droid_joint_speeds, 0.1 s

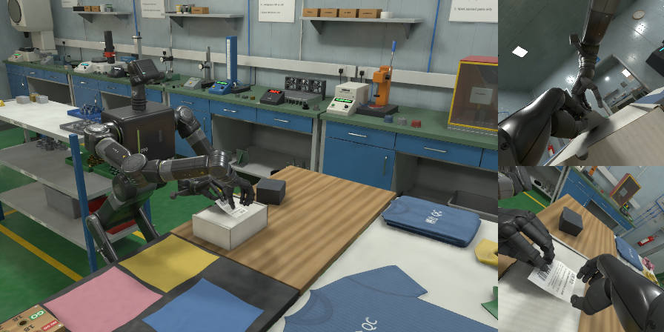R joints 84 9 -62 46 95 -79 -55, 607 -7 959, 0 1 -100, 5 100 1, 33, tips 15 23 124, 21 71 125, 4 71 126, -13 72 121, -28 74 110. L joints 38 16 -72 108 -62 -77 81, 517 1 944, 91 4 -42, -42 -2 -91, 0, tips 15 -42 124, 21 -53 125, 4 -53 125, -12 -48 121, -28 -50 109. Torso joints 267. Base. Camera 1551 -1046 1659, -61 71 -36, 76 65 1

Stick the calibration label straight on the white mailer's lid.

[0.03, -0.20, 0.01, -0.31, 0.03, -0.12, -0.33, 0.65, 0.000, 0.000, 0.000, 0.000, 0.000, 0.000, 0.000, 0.000, 0.000, 0.000, 0.000, 0.000, 0.000, 0.000, 0.000, -0.01, -0.02, 0.08, 0.09, 0.26, -0.03, -0.21, 1.00, 0.000, 0.000, 0.000, 0.000, 0.000, 0.000, 0.000, 0.000, 0.000, 0.000, 0.000, 0.000, 0.000, 0.000, 0.000, 0.000, 0.000, 0.000, 0.00]
